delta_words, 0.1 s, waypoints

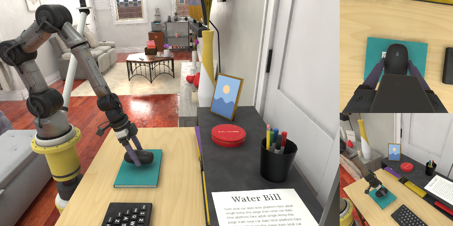R -140 508 695, 34 94 -2, -5 0 -100, 62. Camera 562, -2 43 90, 100 5 0

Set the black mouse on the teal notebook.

R down 7 tipright 1 close 10
